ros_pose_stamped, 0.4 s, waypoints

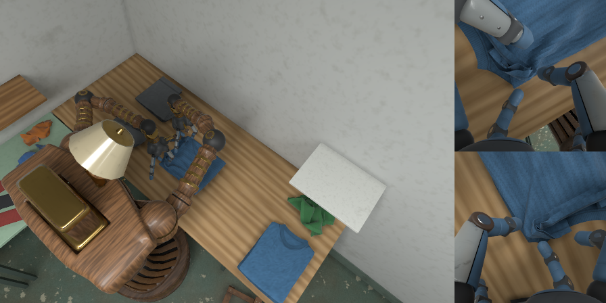R 633 149 884, 0 -27 -96, -31 92 -26, 44, tips 0 -32 179, 146 0 157, 0 32 179, -146 0 157. L 420 132 882, 0 -27 -96, 31 -92 26, 40, tips 0 30 179, 145 0 158, 0 -30 179, -146 0 158. Base. Camera -65 -626 2520, 41 27 -87, 64 -77 6
right_pose: {position: {x: 0.6333, y: 0.1487, z: 0.8844}, orientation: {x: 0.155, y: -0.978, z: 0.135, w: 0.020}}
right_gripper: {position: 0.0444}
right_thumb: {thumb_x: 0.0000, thumb_y: -0.0317, thumb_z: 0.1787}
right_index: {index_x: 0.1456, index_y: 0.0000, index_z: 0.1573}
right_middle: {middle_x: 0.0000, middle_y: 0.0323, middle_z: 0.1792}
right_ring: {ring_x: -0.1462, ring_y: 0.0000, ring_z: 0.1574}
left_pose: {position: {x: 0.4196, y: 0.1319, z: 0.8823}, orientation: {x: 0.979, y: 0.153, z: -0.021, w: 0.136}}
left_gripper: {position: 0.0404}
left_thumb: {thumb_x: 0.0000, thumb_y: 0.0296, thumb_z: 0.1789}
left_index: {index_x: 0.1454, index_y: 0.0000, index_z: 0.1578}
left_middle: {middle_x: 0.0001, middle_y: -0.0303, middle_z: 0.1794}
left_ring: {ring_x: -0.1459, ring_y: 0.0000, ring_z: 0.1576}
base: {forward: 0.0000, left: 0.0000, turn_left: 0.000}

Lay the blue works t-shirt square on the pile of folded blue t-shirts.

right_pose: {position: {x: 0.6328, y: 0.1459, z: 0.8919}, orientation: {x: 0.156, y: -0.984, z: 0.090, w: 0.013}}
right_thumb: {thumb_x: 0.0000, thumb_y: -0.0316, thumb_z: 0.1787}
right_index: {index_x: 0.1454, index_y: 0.0000, index_z: 0.1578}
right_middle: {middle_x: 0.0001, middle_y: 0.0324, middle_z: 0.1796}
right_ring: {ring_x: -0.1463, ring_y: 0.0000, ring_z: 0.1576}
left_pose: {position: {x: 0.4185, y: 0.1297, z: 0.8896}, orientation: {x: 0.984, y: 0.154, z: -0.013, w: 0.088}}
left_gripper: {position: 0.0409}
left_thumb: {thumb_x: 0.0000, thumb_y: 0.0299, thumb_z: 0.1789}
left_index: {index_x: 0.1450, index_y: 0.0000, index_z: 0.1581}
left_middle: {middle_x: 0.0001, middle_y: -0.0308, middle_z: 0.1790}
left_ring: {ring_x: -0.1463, ring_y: 0.0000, ring_z: 0.1579}
base: {forward: 0.0000, left: 0.0002, turn_left: 0.000}
